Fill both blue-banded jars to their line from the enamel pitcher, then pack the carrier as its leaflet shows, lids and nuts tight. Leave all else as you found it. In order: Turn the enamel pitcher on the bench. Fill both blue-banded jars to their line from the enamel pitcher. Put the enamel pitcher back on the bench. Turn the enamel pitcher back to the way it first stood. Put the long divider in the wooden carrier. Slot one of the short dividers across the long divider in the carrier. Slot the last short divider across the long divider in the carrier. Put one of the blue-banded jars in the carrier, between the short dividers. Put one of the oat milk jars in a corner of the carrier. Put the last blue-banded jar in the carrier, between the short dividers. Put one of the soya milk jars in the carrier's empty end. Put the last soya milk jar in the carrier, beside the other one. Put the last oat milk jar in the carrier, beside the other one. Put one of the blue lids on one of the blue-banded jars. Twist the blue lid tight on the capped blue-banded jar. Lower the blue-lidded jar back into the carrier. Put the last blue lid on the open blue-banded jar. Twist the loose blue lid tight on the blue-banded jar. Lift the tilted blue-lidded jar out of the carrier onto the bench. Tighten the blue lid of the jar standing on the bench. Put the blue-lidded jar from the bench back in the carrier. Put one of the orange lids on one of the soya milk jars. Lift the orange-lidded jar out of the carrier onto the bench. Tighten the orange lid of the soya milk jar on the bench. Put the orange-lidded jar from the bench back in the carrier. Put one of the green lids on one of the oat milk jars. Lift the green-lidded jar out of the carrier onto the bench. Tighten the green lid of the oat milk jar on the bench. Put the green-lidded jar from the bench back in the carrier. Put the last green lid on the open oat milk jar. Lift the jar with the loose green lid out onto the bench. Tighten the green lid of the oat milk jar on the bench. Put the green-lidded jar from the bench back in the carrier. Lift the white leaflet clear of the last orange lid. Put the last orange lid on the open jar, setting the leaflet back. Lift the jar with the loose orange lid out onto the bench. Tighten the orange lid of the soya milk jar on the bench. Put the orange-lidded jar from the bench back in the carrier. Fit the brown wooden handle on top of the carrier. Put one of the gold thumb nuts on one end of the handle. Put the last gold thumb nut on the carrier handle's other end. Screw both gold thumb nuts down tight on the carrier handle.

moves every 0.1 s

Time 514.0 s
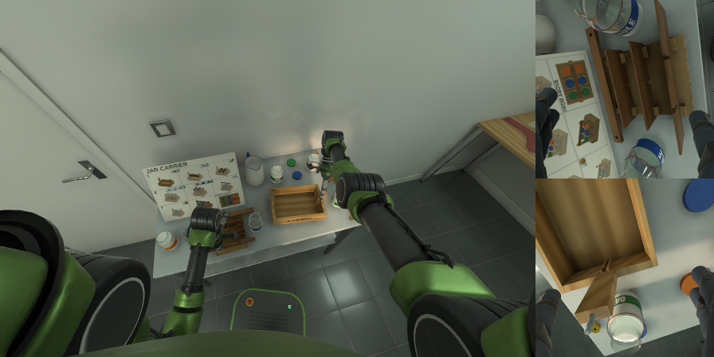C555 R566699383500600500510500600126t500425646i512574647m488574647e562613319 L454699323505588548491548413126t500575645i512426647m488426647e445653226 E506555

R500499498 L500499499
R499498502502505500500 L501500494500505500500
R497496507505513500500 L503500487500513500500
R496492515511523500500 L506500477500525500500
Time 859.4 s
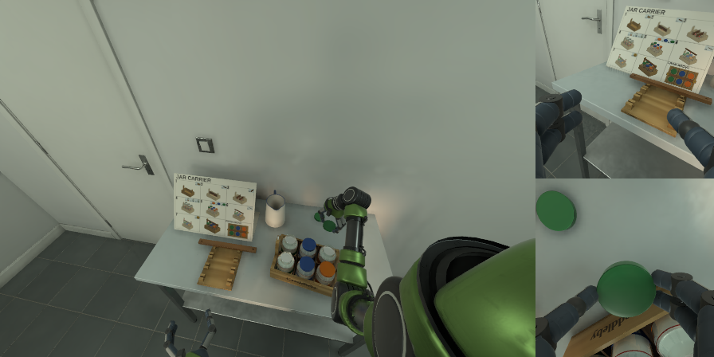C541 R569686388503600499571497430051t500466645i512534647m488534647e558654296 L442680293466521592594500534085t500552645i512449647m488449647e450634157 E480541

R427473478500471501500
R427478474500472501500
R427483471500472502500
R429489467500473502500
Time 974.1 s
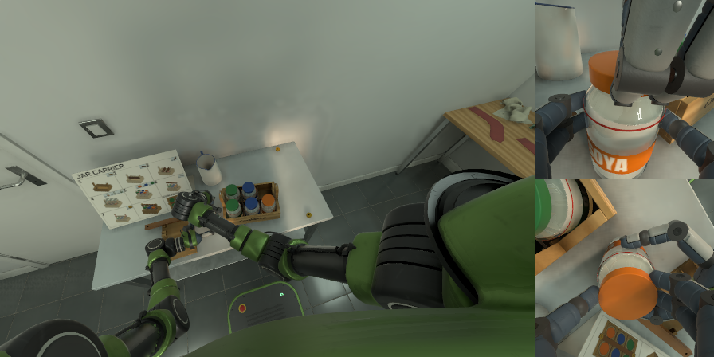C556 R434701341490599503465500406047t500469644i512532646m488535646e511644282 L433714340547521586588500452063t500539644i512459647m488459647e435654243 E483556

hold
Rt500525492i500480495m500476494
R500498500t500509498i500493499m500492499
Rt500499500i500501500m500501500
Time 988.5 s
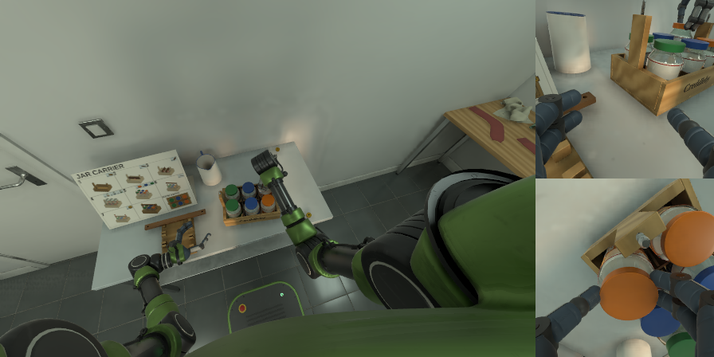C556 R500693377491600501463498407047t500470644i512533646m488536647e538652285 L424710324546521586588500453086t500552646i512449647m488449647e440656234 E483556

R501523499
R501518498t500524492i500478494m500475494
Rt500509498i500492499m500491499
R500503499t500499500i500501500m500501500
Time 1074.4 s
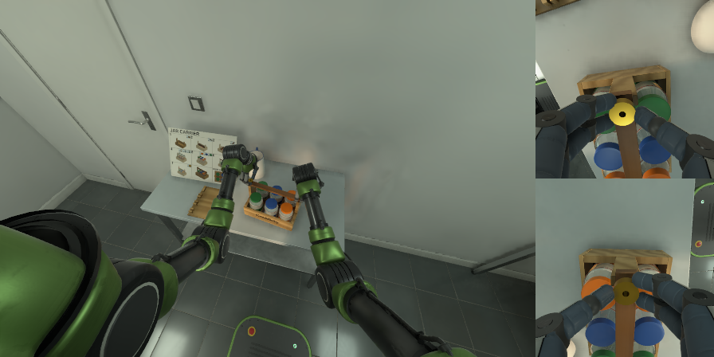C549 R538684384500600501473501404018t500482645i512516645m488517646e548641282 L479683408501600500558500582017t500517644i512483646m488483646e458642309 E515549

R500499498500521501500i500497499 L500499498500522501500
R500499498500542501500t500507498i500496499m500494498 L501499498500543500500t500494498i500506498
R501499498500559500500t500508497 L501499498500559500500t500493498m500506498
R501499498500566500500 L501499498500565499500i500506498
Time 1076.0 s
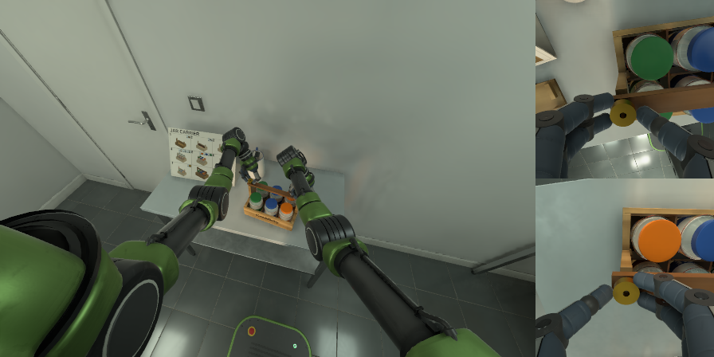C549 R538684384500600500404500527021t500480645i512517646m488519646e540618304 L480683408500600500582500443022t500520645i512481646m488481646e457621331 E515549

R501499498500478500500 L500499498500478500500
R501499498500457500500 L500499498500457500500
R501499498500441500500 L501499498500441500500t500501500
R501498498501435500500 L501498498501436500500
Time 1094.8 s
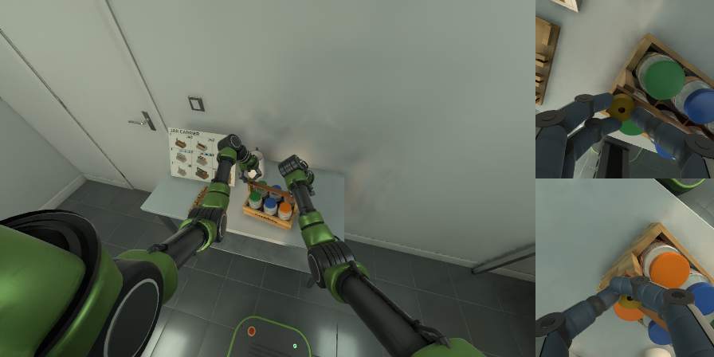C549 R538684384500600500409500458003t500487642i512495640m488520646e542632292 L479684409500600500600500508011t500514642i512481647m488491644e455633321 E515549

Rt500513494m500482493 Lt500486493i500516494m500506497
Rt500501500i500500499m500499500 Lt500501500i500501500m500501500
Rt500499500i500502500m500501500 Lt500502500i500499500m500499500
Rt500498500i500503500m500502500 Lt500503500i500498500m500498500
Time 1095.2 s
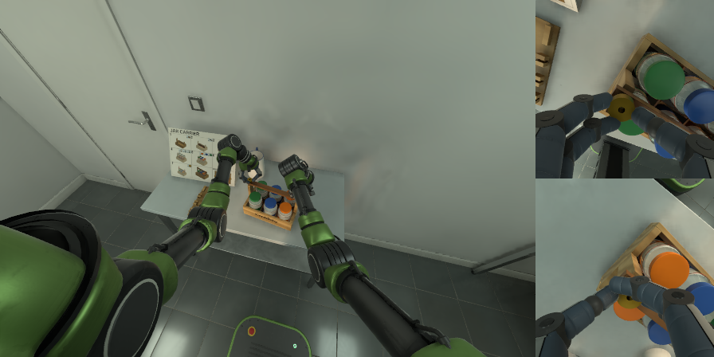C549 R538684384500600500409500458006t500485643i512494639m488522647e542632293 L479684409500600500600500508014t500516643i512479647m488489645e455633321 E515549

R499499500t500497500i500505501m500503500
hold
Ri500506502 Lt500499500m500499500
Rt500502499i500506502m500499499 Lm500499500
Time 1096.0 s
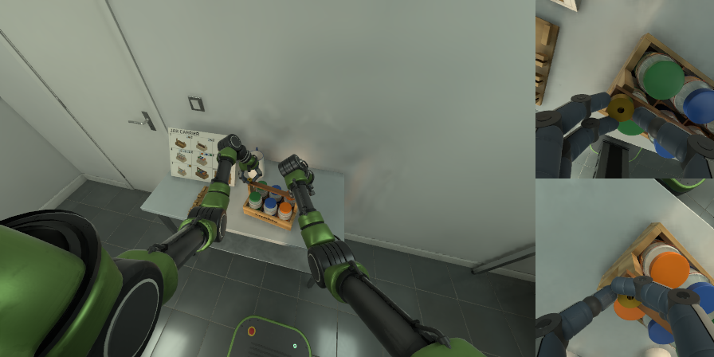C549 R538684384500600500410500456009t500484642i512497638m488523647e542632292 L479684409500600500599500510016t500516643i512478647m488488644e455633321 E515549

R496500500500454500500i500509504m500497499 L497499504501453500500
R496500500501444500500i500509505 L498499503500444500500
R497500501501452500500t500505499i500508506m500490497 L499499501501452500500t500506502i500506499m500495502
R497500501502470500500t500517493i500497501m500481493 L500499500501470500500i500506500
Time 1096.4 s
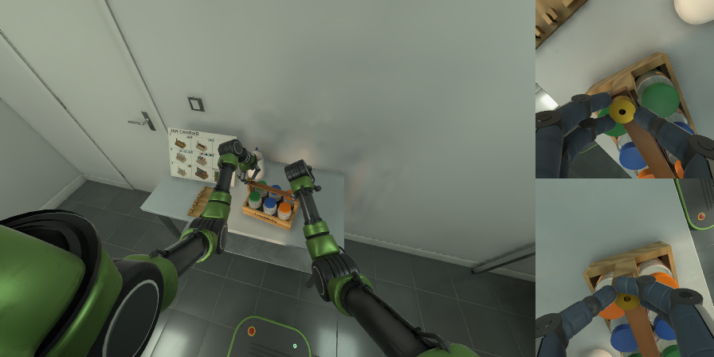C549 R538683385500600500447500415009t500484643i512500640m488520646e545639286 L478683410500600499578500562020t500518643i512479647m488484645e456639314 E515549

Rt500526486i500488495m500475489 Lt500505502
Ri500486493m500477490 Lt500495499i500505498m500503499
Rt500524487i500490495m500474489 Lt500481493i500514494m500514495
Rt500520490 Lt500471485i500523489m500523490
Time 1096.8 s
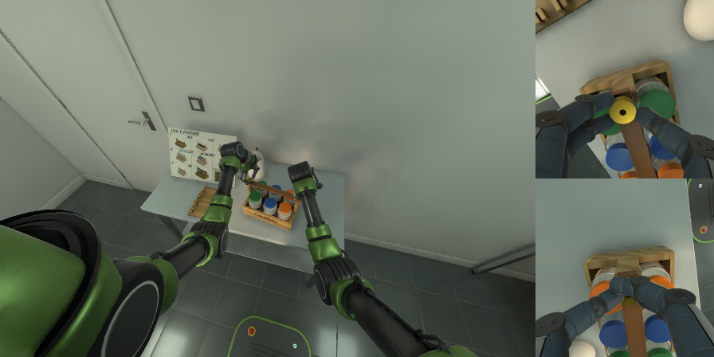C549 R538683385501600502457502410000t500490639i512495639m488519646e546640284 L479684410500600500571500571017t500517644i512482646m488485645e457640312 E515549

R497503497499500501500 Lt500473485i500525488m500522490
Ri500492496 Lt500478489i500522491m500518493
Lt500482493i500519493m500514495
Rt500521489i500491496
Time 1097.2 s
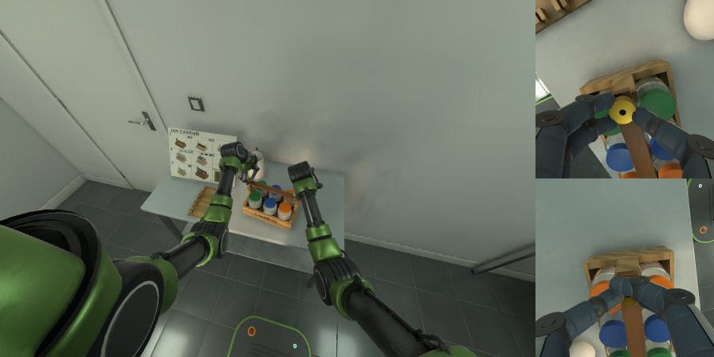C549 R538683385501600501457502410000t500490640i512494639m488519646e546640284 L478684410500600500571500570014t500516643i512482646m488486645e456640312 E515549

R498504497499505501500 L499498499500505499500
R498504497499515501500 L500499499500514499500
R498504497499523501500m500473488 L500499499500523500500
R498504497499528501500 L500499499500528500500
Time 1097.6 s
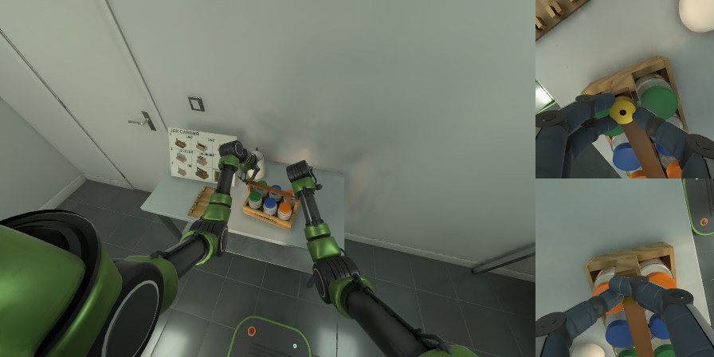C549 R538683385500600501446501416000t500490640i512494639m488519646e545639285 L479684410500600500579500561014t500516643i512482646m488487645e456639313 E515549

R499504497499530500500i500491495 L500499499500530500500t500479489i500522491m500516493
R500505497499530500500t500522488 L500499499500530500500t500476487i500524489m500518492
R501505497499525500500m500476490 L500499499500525500500t500473485i500526488m500519491
R501505496499516500500m500477490 L499498500
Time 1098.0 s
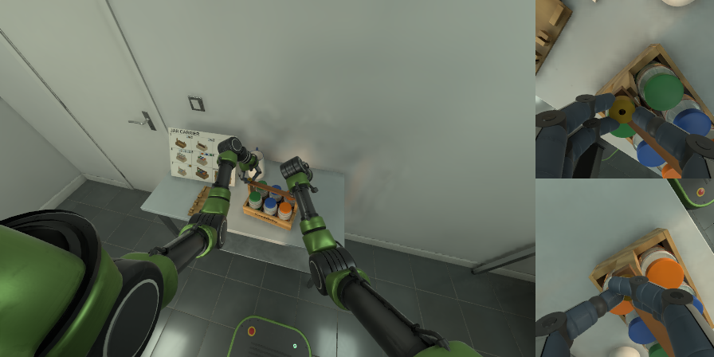C549 R537683385500600502422501438000t500491640i512494639m488514645e543635289 L479684409500600500595500531013t500516643i512482646m488489644e456636318 E515549

Rt500521489m500478490
Rt500520489i500492495 L499498501501502499500i500528487m500515492
Rt500520490i500492496m500480491
Rt500519490i500493496
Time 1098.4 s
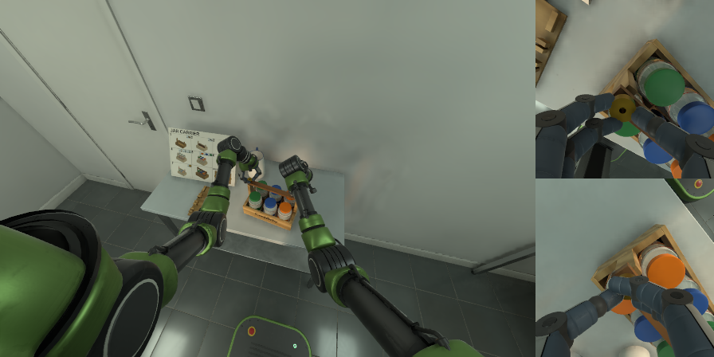C549 R537682386500600502418501442000t500490641i512494640m488514645e543634290 L479684409500600500597500525011t500515643i512482646m488491644e455635318 E515549

Rt500519491m500481492
Rt500516492i500496498m500483493 Lt500486494i500515495m500507497
Rt500505499i500508503m500493498 Lt500499500i500501500m500500501
Rt500492503i500522506m500504501 Lt500501500i500499500m500499500
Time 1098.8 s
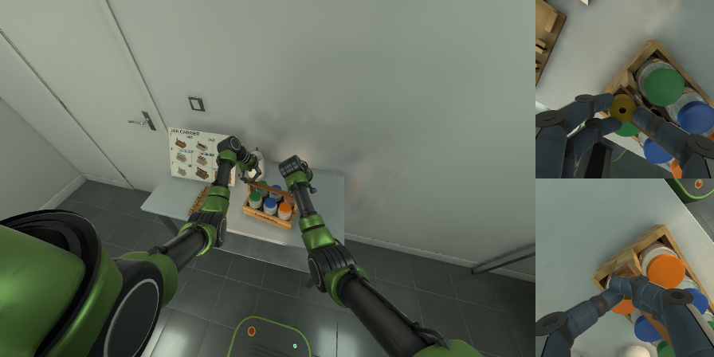C549 R537682386500600502418501443000t500490641i512495640m488514645e543634290 L479684409501600500597499525013t500516643i512481647m488490645e455635318 E515549

Rt500487505i500527507m500508502 Lt500502500i500498500m500498500
Rt500485505i500525507m500509502 Lm500498499
Rt500485505i500525507m500508502
Rt500494501i500527508m500503500 Lt500500499
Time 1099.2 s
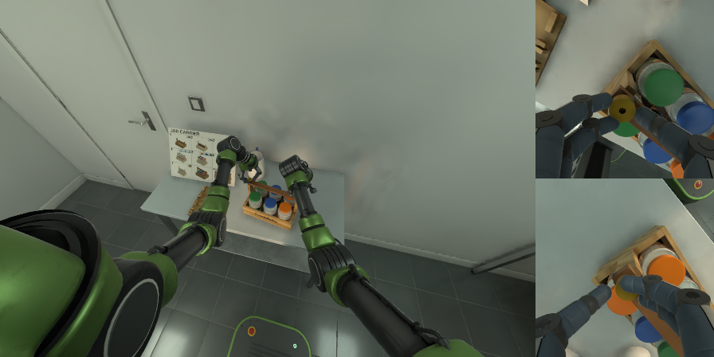C549 R537682386500600501418501443020t500476646i512505640m488522647e543634291 L479684409501600500597499525018t500518643i512479647m488488644e455635319 E515549

Rt500500499i500529509m500500499
R499506495499490500500t500503499i500532509m500499499 L499499501500489501500
R498507496499472500500i500534509m500499500 L498499502500471501500
R497507496499454500500i500535508 L498499503500453501500m500501499
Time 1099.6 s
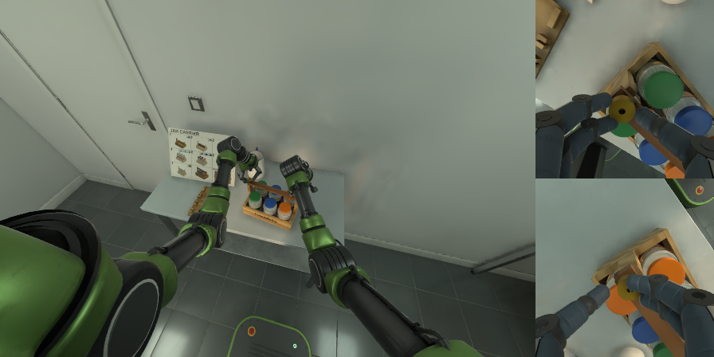C549 R537682386500600501425501434022t500477645i512511641m488522646e543635289 L479684409500600500593500536019t500519643i512479647m488487644e455636317 E515549

R498508496499445500500i500536508 L499499502500444500500
R499508496500452500500t500505500i500511507m500495500 L500499501501452500500t500506503i500505500m500496502
R500509496500470500500i500499505 L501499501501470500500m500496502
Rt500505500i500496504m500495500 Li500505500
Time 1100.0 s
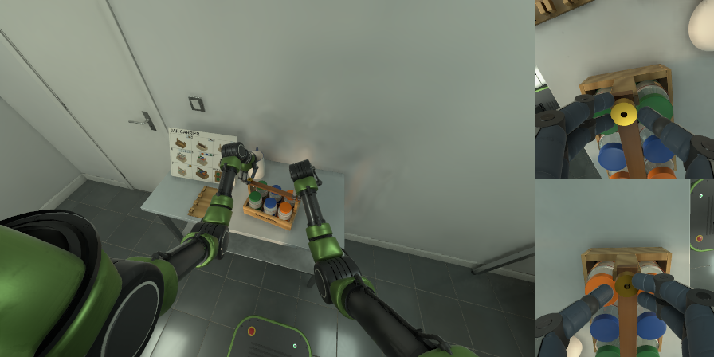C549 R536681386500600500471501404019t500481646i512515643m488519647e547639285 L478683410500600500560500580023t500523645i512482647m488483646e457641312 E515549

Rt500505500i500508503m500495500 L501500500501497500500i500505500
Rt500505500i500509503m500495500 Lt500494498i500504498m500504499
Rt500505498i500501502m500496499 Lt500480492i500514494m500514495
Lt500470485i500522489m500523490
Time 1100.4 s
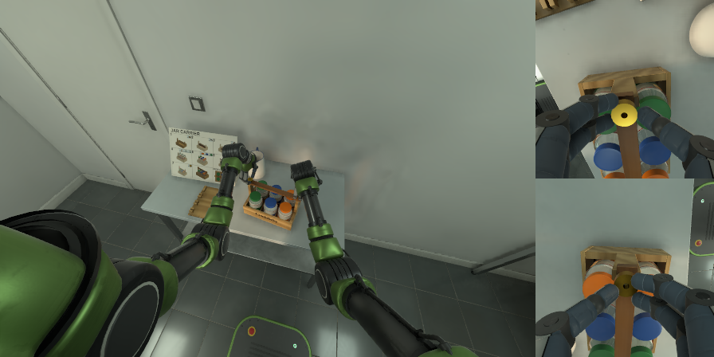C549 R537681386500600501474501404011t500486645i512515643m488514647e548640285 L478684411500600501558499582017t500519644i512486646m488484646e458641311 E515549

Rt500504498i500497502m500498498 Lt500471485i500524488m500525488
Rm500498499 Li500524489m500525488
Rt500503499 Li500520491m500526488
R503509497500506501500t500503499i500497502m500498500 L503498498500505500500i500518491
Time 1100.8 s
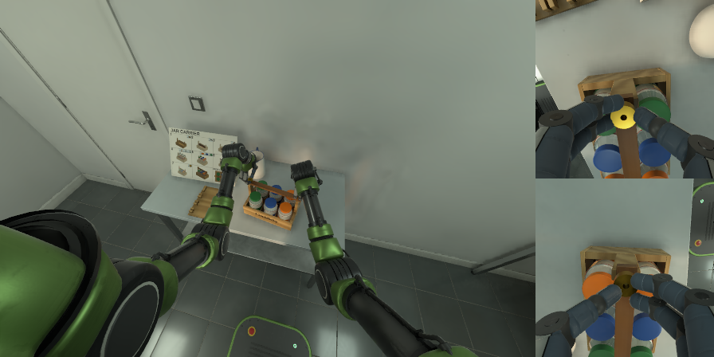C549 R537681386500600500474501404008t500488644i512514643m488512645e548640285 L478684411500600501558499582012t500517643i512491644m488484646e458641311 E515549

R504509497500515501500t500504499i500496502 L503499498500515500500
R503510497500523500500t500504499m500497499 L503499498500523500500
R503510497500528500500t500505498i500495501m500496498 L503499498500528500500
R503510497500530500500t500506498m500495498 L503499498500530500500
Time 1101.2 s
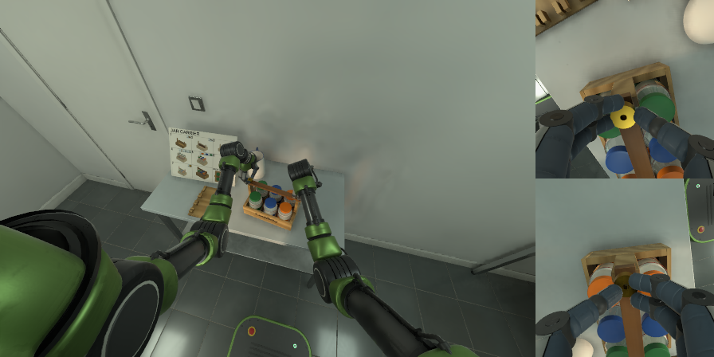C549 R537681386500600501454501411006t500489643i512512643m488513646e546639286 L478684411500600501573500568013t500517643i512491644m488485646e457640313 E515549

R503510497500531500500t500506497i500496500 L503499497500531500500
R503509496500525500500t500507497m500494497 L502499498500526500500
R503509496499516500500 L502499499500516499500
Rt500507497i500498500m500493497 Li500522489m500523488
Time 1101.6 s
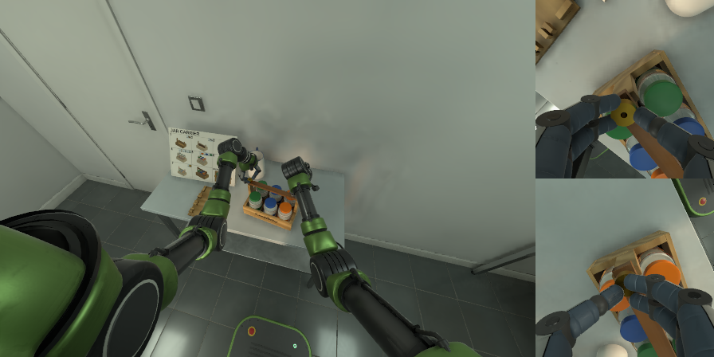C549 R537682386500600502430501428002t500490642i512508642m488511645e544636288 L479684410500600500590500544013t500517643i512487645m488487645e456637316 E515549

hold
Rt500509496i500497500m500492497 L501499500500501500500
hold
Lt500486494i500512495m500512495
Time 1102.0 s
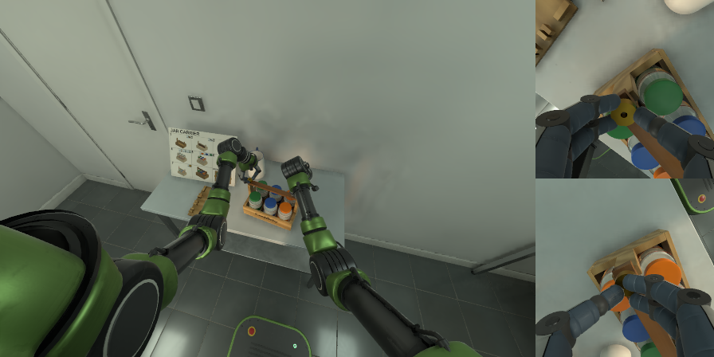C549 R537682386500600501429501429001t500491642i512507642m488511645e544636289 L479684410500600500590500543013t500517643i512487645m488487645e456637316 E515549

Rt500511496i500496500m500490497 Lt500501500i500501500m500501500
Lt500501500i500499500m500499500
Rt500512495m500489496 Lt500502500i500499500m500498500
Rt500513494i500497499m500488495 L501499500
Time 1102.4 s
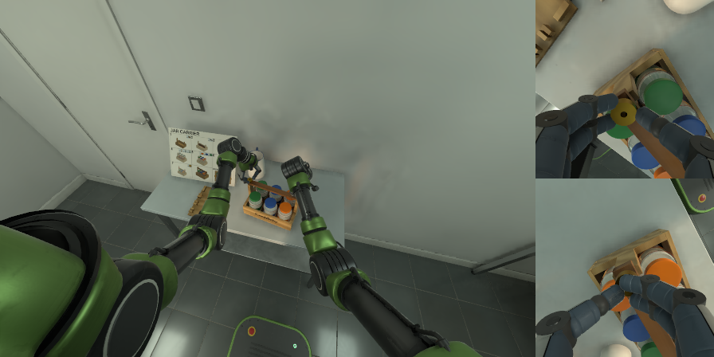C549 R537682386500600502429501429000t500491642i512503642m488511645e544636289 L479684410500600500591500542018t500519643i512485646m488484646e456637317 E515549

hold
Rt500514493i500497498m500487494 L501499499500495500500
Rm500486494 L501499499500486500500m500502499
Ri500498499m500487494 L501499499500482500500t500497503i500498501m500499501
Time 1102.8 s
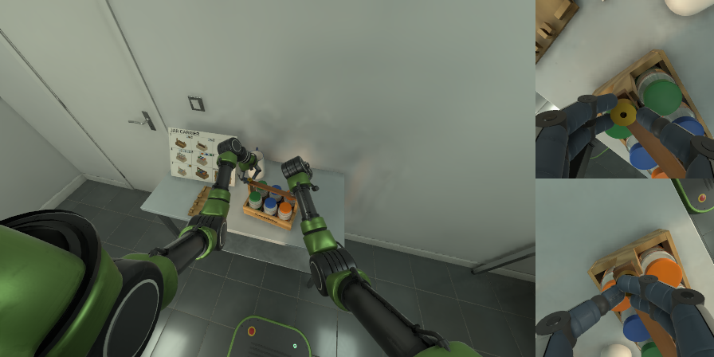C549 R537682386500600502429501430000t500491642i512502641m488512645e544636288 L479683410500600500588500547019t500520643i512484646m488483646e456637316 E515549

Rt500513494i500499500m500487495 Lt500499501i500502500m500503499
Lt500487496i500512496m500513496
Lt500476487i500521490m500523490
Lt500480489i500518492m500518492
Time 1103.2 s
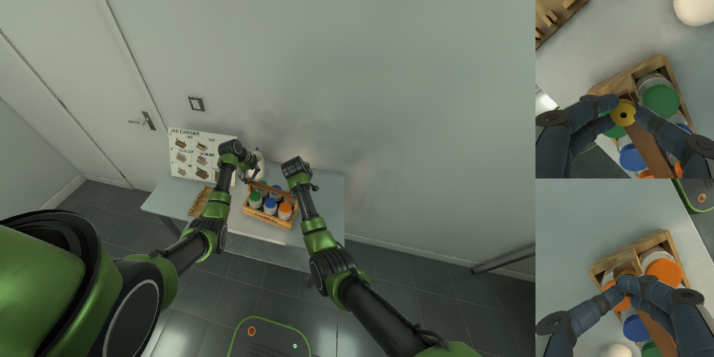C549 R537682386500600502429501430000t500492642i512502641m488512645e544636288 L479684410500600500582500557014t500517644i512487645m488485646e456639314 E515549

Lt500481491i500517493m500518493
L501498499501505500500
L501498499501514500500
L501498499500522500500
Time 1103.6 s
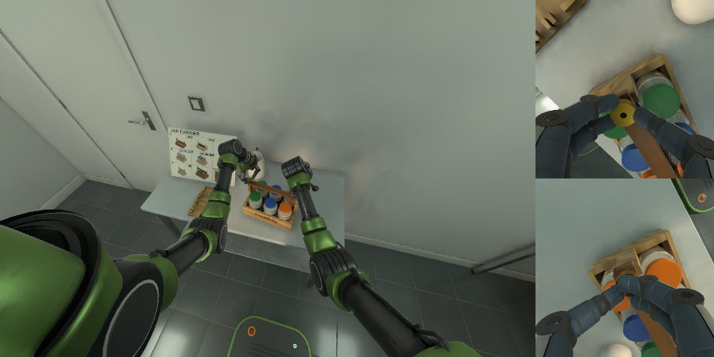C549 R537682386500600502429501430000t500492642i512502641m488512645e544636288 L479684410500600500585500552014t500517643i512487645m488485646e456638315 E515549

L501498499500527500500t500480491i500518493m500519493
L501498499500529500500t500477489i500521491m500521491
Rt500512494i500500499m500488495 L501499499501530500500t500474487i500524489m500522490
L500499500500525500500t500473485i500526487m500523489
